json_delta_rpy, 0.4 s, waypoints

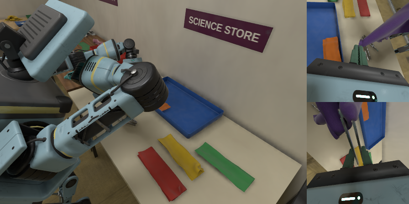R 431 -86 244, 64 -11 -76, 76 -9 65, 22. L 629 81 198, -30 -68 -67, -91 41 -1, 2. Base. Camera 119 -638 714, 53 58 -62, 75 -66 2

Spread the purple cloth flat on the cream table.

{"right": {"position": {"x": 1.7, "y": 5.9, "z": -4.7}, "rotation": {"roll": 2.6, "pitch": 9.1, "yaw": -9.9}, "grip": 0.12}, "left": {"position": {"x": -14.7, "y": 5.5, "z": 17.5}, "rotation": {"roll": 0.1, "pitch": -0.1, "yaw": 1.5}, "grip": 0.00}}
